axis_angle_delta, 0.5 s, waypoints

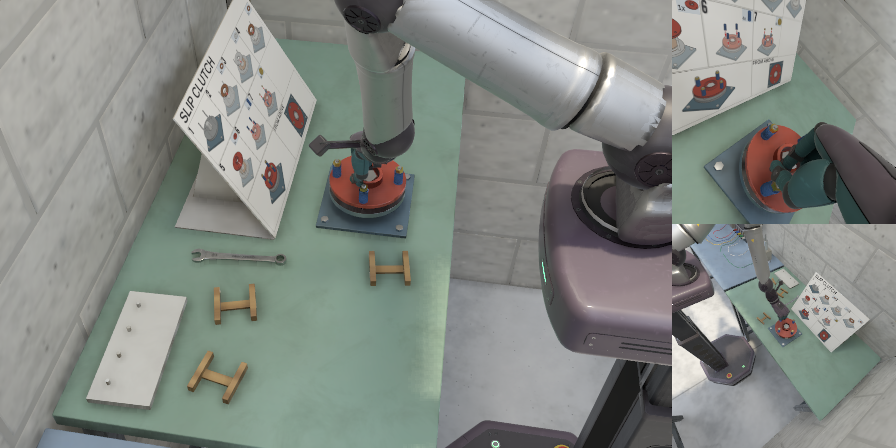R 423 -280 962, 1 -1 -100, 31 -95 1, 0, tips 29 53 116, 19 49 125, 7 45 63, -10 43 56, -22 42 51. Base. Camera 308 679 1875, 11 -68 -73, -99 -16 0

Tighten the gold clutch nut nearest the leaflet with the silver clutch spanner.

position: -0.2 0.3 2.3; rotation: 0.42 0.62 0.66 0.4; gripper: 1.4; thumb: -1.2 -2.6 0.6; index: -0.6 2.0 0.4; middle: 0.0 -0.2 1.0; ring: 0.0 -0.3 0.9; little: 0.0 -0.2 0.7
base: 0.0 0.0 0.0
